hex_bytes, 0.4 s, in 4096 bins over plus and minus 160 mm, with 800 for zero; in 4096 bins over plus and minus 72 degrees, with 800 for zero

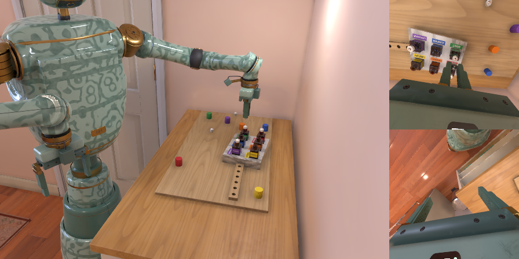R -345 498 668, 0 100 0, 66 0 75, 110. L 215 503 1135, 0 100 1, 37 -1 93, 14. Base. Camera 1526, 0 45 89, 100 0 0

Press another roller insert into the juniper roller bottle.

8008008008008008000007E3568995800800800FEF800800800
